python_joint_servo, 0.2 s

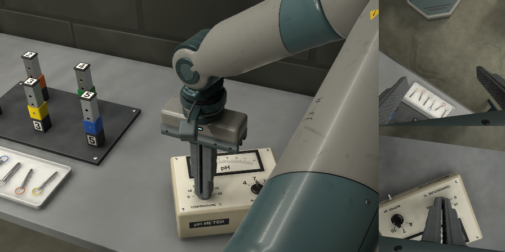R joints -35 129 12 113 114 -53 77, 510 -448 91, -1 1 -100, 73 69 0, 4. L joints 109 12 -69 90 -69 113 -94, 522 -9 368, 0 0 -100, 0 100 0, 128. Torso joints 639. Camera -50 -209 726, 72 -28 -63, -38 -92 -3
right.servo_j([-0.609, 2.255, 0.207, 1.964, 1.982, -0.932, 1.352])
right.gripper.move(0.004)
left.servo_j([1.907, 0.201, -1.209, 1.574, -1.211, 1.977, -1.633])
left.gripper.move(0.128)
torso.move(0.639)

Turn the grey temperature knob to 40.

right.servo_j([-0.611, 2.254, 0.208, 1.961, 1.983, -0.933, 1.349])
right.gripper.move(0.032)
